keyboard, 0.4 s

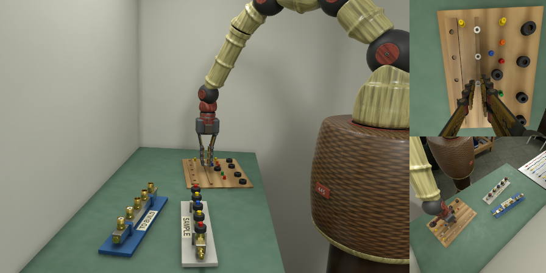R 20 439 1349, 0 100 0, 99 0 12, 13. Base. Camera 1333, 1 24 97, 100 -3 0

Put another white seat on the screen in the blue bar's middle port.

> a28 r56 s62 q6 x3
